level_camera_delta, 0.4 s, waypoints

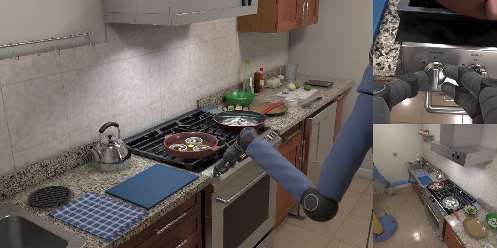R 136 862 1816, -48 80 36, 60 0 80, 22, tips 0 -23 176, 15 21 178, -15 21 178. Base. Camera 1780, -1 32 95, 100 3 0

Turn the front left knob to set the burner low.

R500500500500500500490t500506500i500495500m500493500 B500500500
